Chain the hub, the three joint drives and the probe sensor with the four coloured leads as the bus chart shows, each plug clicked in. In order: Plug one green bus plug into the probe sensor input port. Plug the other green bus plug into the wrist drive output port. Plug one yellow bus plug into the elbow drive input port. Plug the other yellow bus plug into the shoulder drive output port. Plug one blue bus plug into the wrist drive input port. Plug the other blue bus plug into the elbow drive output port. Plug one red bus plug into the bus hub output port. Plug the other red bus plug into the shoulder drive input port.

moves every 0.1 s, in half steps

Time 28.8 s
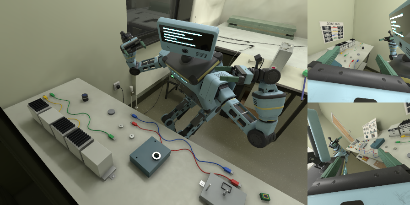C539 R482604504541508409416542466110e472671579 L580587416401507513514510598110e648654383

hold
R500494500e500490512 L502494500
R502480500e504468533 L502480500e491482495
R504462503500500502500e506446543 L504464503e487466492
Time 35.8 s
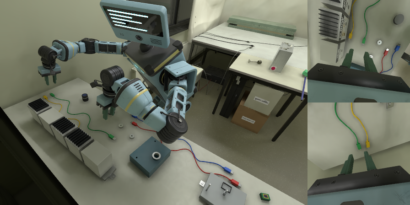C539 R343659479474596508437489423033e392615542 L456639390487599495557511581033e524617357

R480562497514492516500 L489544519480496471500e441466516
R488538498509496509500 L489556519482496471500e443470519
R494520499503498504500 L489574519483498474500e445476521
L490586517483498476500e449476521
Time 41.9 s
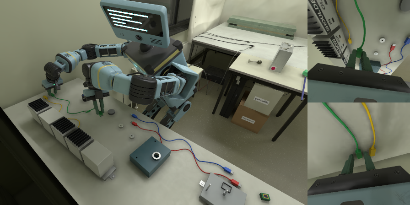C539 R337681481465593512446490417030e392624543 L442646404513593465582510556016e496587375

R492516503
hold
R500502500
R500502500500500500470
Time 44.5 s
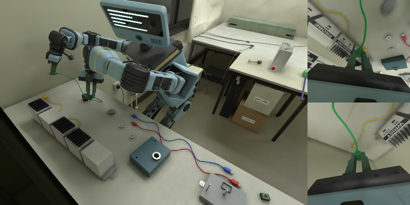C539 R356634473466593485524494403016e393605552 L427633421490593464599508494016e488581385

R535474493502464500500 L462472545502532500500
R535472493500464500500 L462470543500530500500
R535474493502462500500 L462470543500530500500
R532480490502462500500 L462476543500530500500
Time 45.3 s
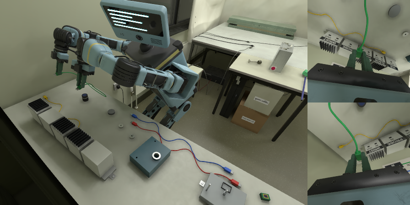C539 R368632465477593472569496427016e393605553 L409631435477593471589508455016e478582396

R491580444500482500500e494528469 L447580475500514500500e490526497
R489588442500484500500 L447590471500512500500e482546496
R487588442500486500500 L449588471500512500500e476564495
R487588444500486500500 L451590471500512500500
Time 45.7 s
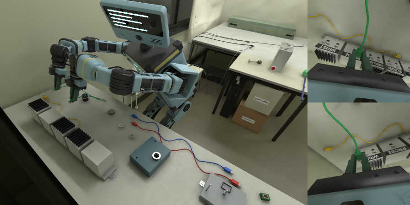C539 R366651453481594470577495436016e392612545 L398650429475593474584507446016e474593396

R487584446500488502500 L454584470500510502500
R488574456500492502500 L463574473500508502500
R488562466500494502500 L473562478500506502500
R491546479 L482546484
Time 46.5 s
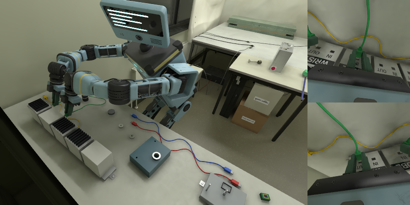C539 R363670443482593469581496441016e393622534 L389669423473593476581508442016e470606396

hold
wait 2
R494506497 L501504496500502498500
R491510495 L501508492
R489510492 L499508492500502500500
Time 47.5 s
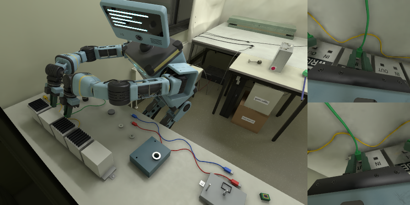C539 R360672440482593469581496441016e394623530 L389670420473593475580507440016e470607396

R490500485 L488500484500500502500
R486500484 L486500482
R483502478 L485500478498500502500
R483502478496502503500 L485500478496500503500
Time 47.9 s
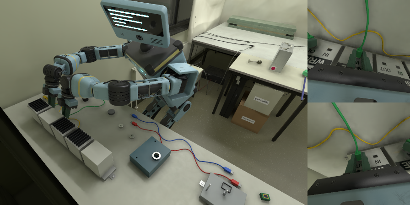C539 R358672438483594469582496442016e395623526 L387670418474593476579507440016e470608396

R483504478493502505500 L483502476493500505500
R483504480489500509500 L483502476491498509500
R486504484487500508500 L488502482491498509500
R491502491493500505500 L493500491496500503500
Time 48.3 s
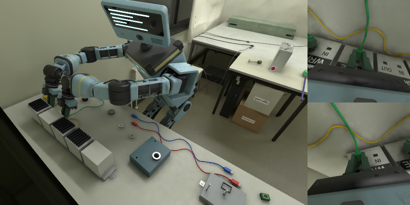C539 R358672437481593467581496442016e395624527 L386671417471592473579507439016e470608396

R496500497500500500500 L498498498502500498500
R500500500502500498500 L500498500504498499500
R500500500502500498500 L502498500504498499500
hold
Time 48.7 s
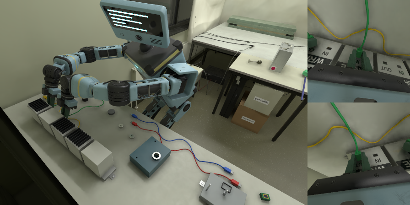C539 R358672437482593468581496442016e395623526 L386670417472593475580507440016e470608396

R500502500
hold
L502500500
R500502500500500500511 L502500500500500500511
hold
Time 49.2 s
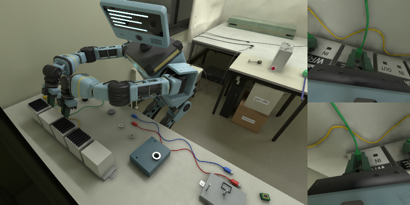C539 R358672437482593468581496442024e395623527 L386670417472593475580508440026e470608396

hold
hold
R500498500 L500498500
R502490502 L502492502
R503482506500500500506 L505484505500500500506
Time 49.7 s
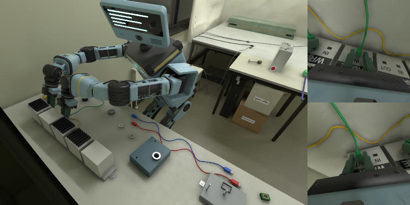C539 R358671437482593468581496442029e395623527 L387669418473593475580508440027e470608396

R506470513500502500500 L511470508500498498500
R510458519500506500500 L519460511500494498500
R511452526500514500500 L527458510500486500500
R510454532500522498500 L535460509500480500500
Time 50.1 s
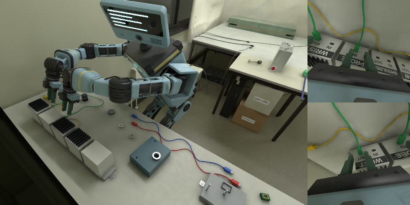C539 R360662442479593470577496436033e394619531 L392661420475593473584507446033e472603395

R510458534498528498500 L544468506500472498500
R507460537498534500500 L550474503500464498500
R507464539498538500500 L550476503500462498500
R507466537498538498500 L550478501500462498540e511474495
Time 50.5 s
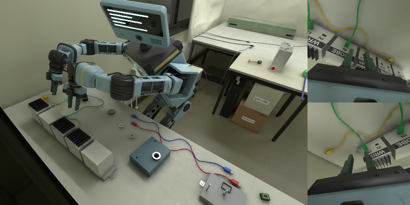C539 R362653450472593475557495418033e393614538 L402655420483593468595507470033e474598393

R506474531498538498500 L549484494500462498540
R505480525498538500500 L548492490500462498540
R504490517500538500500 L546500484502462498540
R503496510498536498500 L543504477502462498528
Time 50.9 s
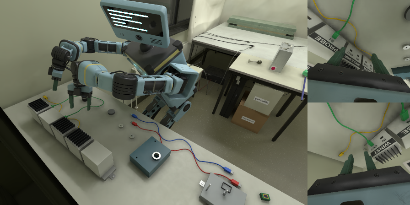C539 R362650455467593482534494406033e393612540 L412653418493593465600506495079e477594390

R501498506498536498500 L542508473500462498500
R499498506498538500500 L542510473500462498500
R501500506498538500500 L544510475501462496500
R501500506498538500500 L542508473501462496500
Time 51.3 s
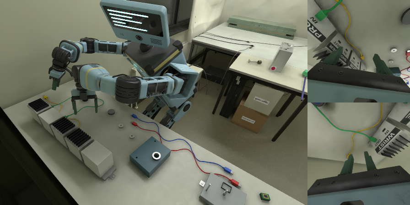C539 R363649457463593491503492400033e393611537 L422655412506594465596504527092e481595385

R501500506498538500500 L542510475500462498500
R503502506498536498500 L542510475500462498500
R503502504498536498500 L542510475500462498500
R501500504500536500500 L540510475500462498500e523498479
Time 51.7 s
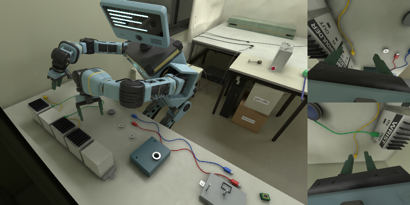C539 R363650458463593501474491404033e393611534 L431657406516594469584503554092e486596380

R501500506500530500500 L536516474500462498500
R501500504498522500500 L529524476500464498500
R502502502498514500500 L521538479500466498500
R500500502500508500500 L511542479500468500500
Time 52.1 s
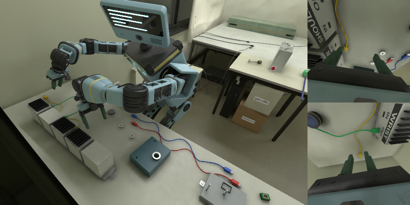C539 R363650459463593506460490409033e394610531 L437664401525593475566502575092e489599376

R500500500 L504538484500476500500
L500528488500484498500
L499516494
L500504498500498500500
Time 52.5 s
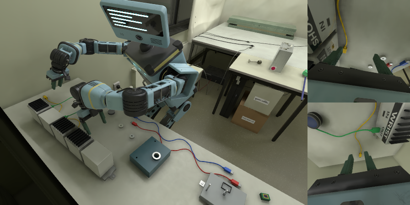C539 R363650459463593506460490409033e394610531 L437669399528593478558502581092e489603375

L500500500
hold
hold
L499510496
L499520492
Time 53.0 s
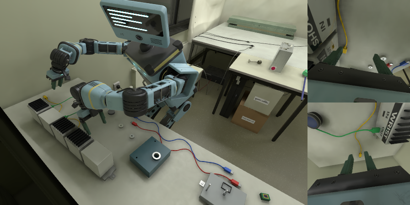C539 R363650459463593506460490409033e394610531 L437670398528593478558502581092e489603375

L502530488
L502538486502500500500
L506540487
L509536489
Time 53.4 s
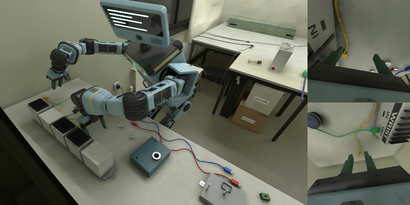C539 R363650459463593506460490409033e394610531 L438677396528593478558501581092e490607374

L507524495
L504514497
L502506498
hold
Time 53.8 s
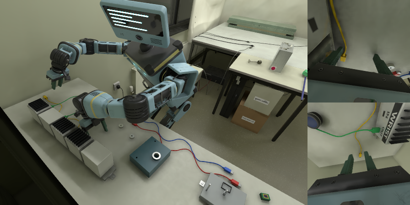C539 R363650459463593506460490409033e394610531 L439681395528593478558501581092e491609373

hold
L500500500500500500460
L500500500500500500460
L500500500500500500460
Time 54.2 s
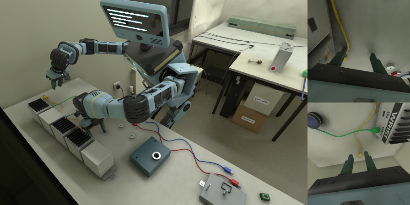C539 R363650459463593506460490409033e394610531 L439681395528593478558501581071e491609373

L498500500500500500462
hold
hold
L502500502
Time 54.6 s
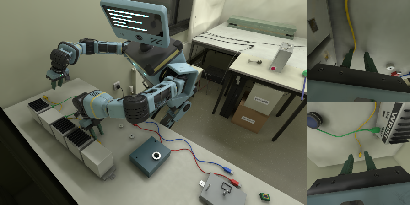C539 R363650459463593506460490409033e394610531 L439681395528593478558501581033e490609373

L505500507
L509498511
L506486515
L502474512498500500500
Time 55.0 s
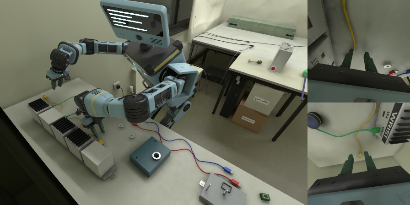C539 R363650459463593506460490409033e394610531 L440679397528593478558501581033e491609373

L509464493496506503500
Re500500500 L518462474491508507500e530466484
L519470466491508507500
L516482472493508505500
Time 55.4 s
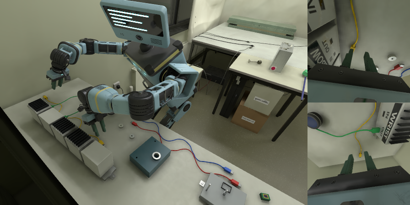C539 R364650459463593506460490409033e394610531 L443672392523593471563509577033e496603371

L510492485496504503500
L503498494
hold
hold
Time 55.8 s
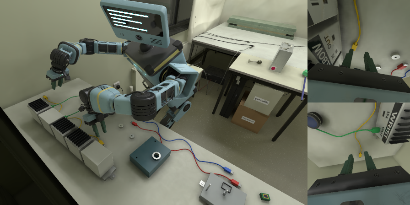C539 R363650459463593506460490409033e394610531 L444672391521593470563511577033e498602369

L499506494498506502493
L498512488493512505500
L496522481491516509500
L497528477491516511500
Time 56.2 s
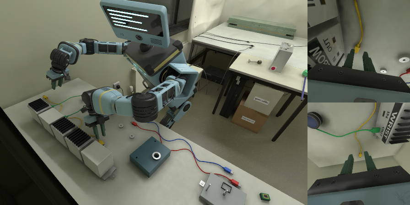C539 R363650459463593506460490409033e394610531 L443674388515592464568516571026e499603368

L501530478493510507500
L500528484496504501500
L501520490498502500500
L501512496
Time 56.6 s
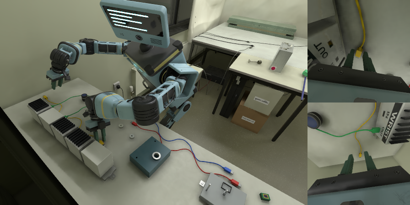C539 R363650459463593506460490409033e394610531 L443680385511591460571521567026e500605367

hold
hold
L500498500500500500474
hold
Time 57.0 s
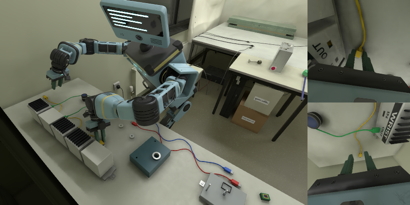C539 R363650459463593506460490409033e394610531 L443680384511591460571521567018e500606367

L500500500
hold
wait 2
L502496502
L506488503
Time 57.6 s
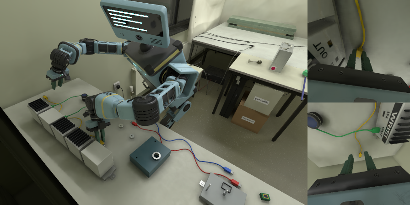C539 R363650459463593506460490409033e394610531 L443680385511591460571521567016e500605367

L516474500502500502500
L529464496
L544458486502500502500
L555458477502500502500e566476476
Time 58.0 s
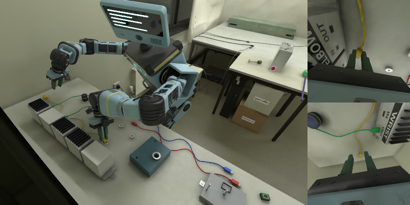C539 R363650459463593506460490409033e394610531 L450673383509592461571521567016e508602364

R507500495 L564458470502500502500e578478476
R515500490500502500500 L569458467502500502500e590486476
R529502480500506500500 L571460463502498502500e596494478
R540500469500508500500 L574462461503498504500e601498485
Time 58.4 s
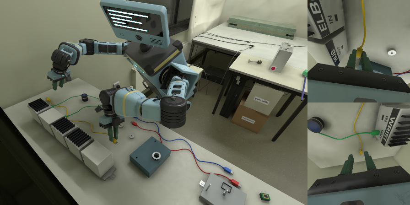C539 R367650456463593507458490410033e394610528 L464663376507592462571522567016e528599359

R549502462500508500500e511482461 L576466462
R554504459500510500500e515474462 L578468460502500502500
R556502457500512500500e518478454 L580470456501500504500e615530501
R558502457500510498500e520476452 L580472456503500504500e614542509
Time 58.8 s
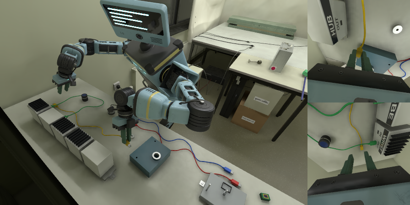C539 R378650447463593510451490413033e398606519 L481656367503593464570524568016e552601358

R558504459500510498500e520484454 L582474456504500503500e607548516
R556498457498510500500e524478453 L578472456501500504500e598548523
R556508457498510500500e526482453 L578482456501500504500
R554508457498510500500e529488449 L579486454
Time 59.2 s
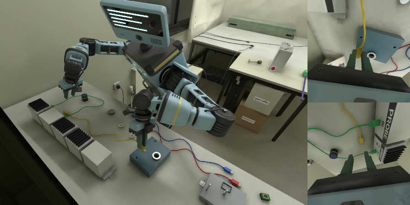C539 R389651440465593512445490417033e403602508 L497651358500594466569524568016e575613363

R552514456500508500500 L579490454502498502500
R552520458 L579494454502498502500
R550522458500504500500 L574496455501500504500e572518548
R548528458 L572498457e566504549
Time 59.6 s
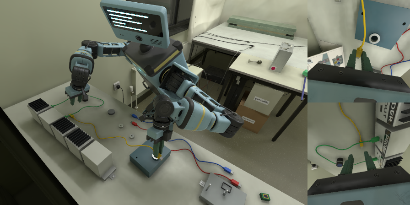C539 R402655429465593514441490420033e410603498 L516649347497595468568525569016e591622373

R548530456498504500500 L563498464500500502500
R548532456 L546498472
R543526461500502500500 L527498481
R537522467500502500500 L513500492
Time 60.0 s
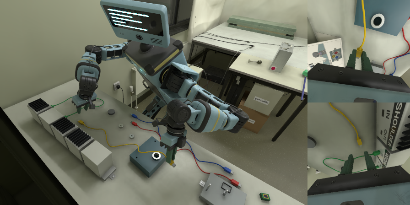C539 R413661420466593515439490422033e418607488 L527649341496595468568526569016e599624379

R527516475
R518510486
R507506495 L500500500
hold
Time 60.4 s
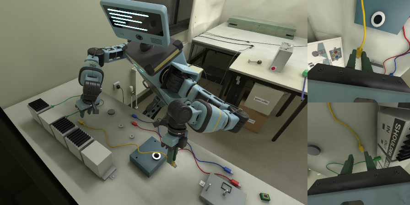C539 R417664416466593515438489422033e422608484 L528649340497595468568526569016e599624380

hold
hold
R494510501500498500497
R485522504500496500500
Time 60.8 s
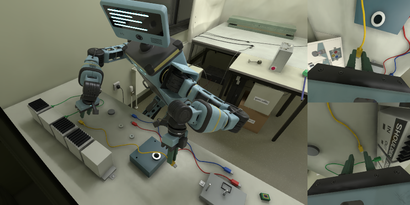C539 R416665416465593514439489421030e421609484 L528649340497595468568526569016e599624380

R475538507500492500500
R468548510500490500500
R466552510500490500500
R471550508500490500500
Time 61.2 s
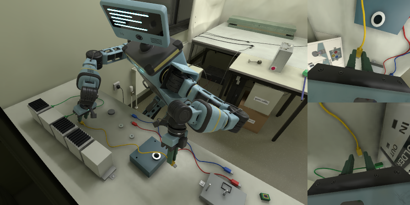C539 R409676418465593512445490417030e418614487 L528649340497595468568526569016e599624380

R477540507
R485532506
R492520503
R496510501
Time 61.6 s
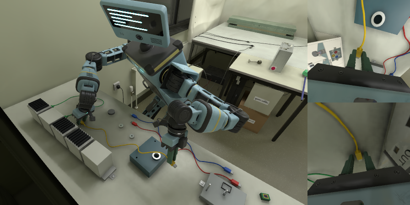C539 R407682419464593511446489416030e416617488 L528649340497595468568526569016e599624380

R498504500
hold
hold
R500500500500500500470
hold
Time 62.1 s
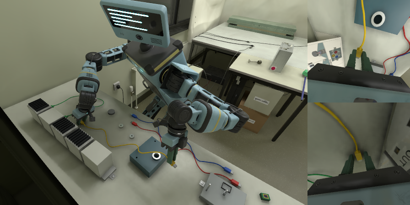C539 R406682419464593511446489416029e416618488 L528649340497595468568526569016e599624380

hold
hold
R500500500
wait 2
R502492500
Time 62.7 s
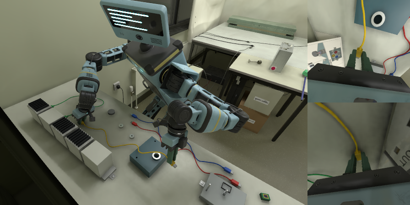C539 R406682419464593511446490416016e416618488 L528649340497595468568526569016e599624380

R504482501500498500500
R506462501500496500500 L500498500500504500500
R508444503500492500500 L500496500500508500500
R509424505500484500500 L500492500498514500500
